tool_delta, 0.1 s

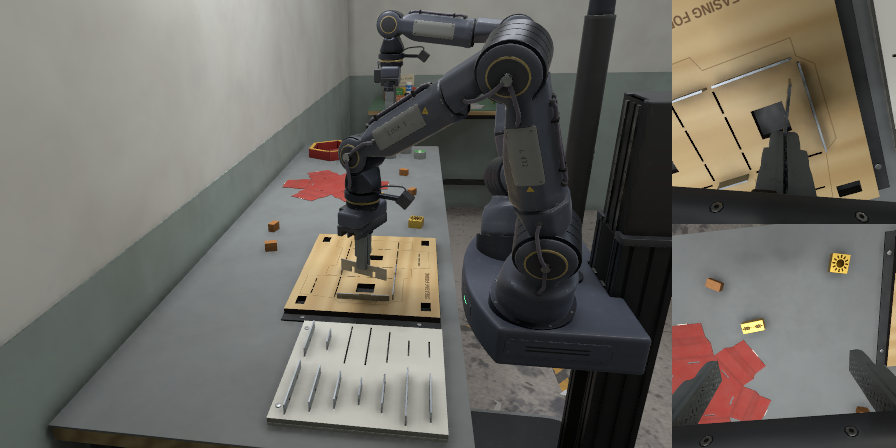R 145 236 1422, 0 100 0, -17 0 -99, 110. L 42 447 910, 0 100 0, -55 0 -83, 1. Base. Camera 512, -1 37 93, 100 3 0

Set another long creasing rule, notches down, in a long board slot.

R500500500500500500500 L489474502500499480499
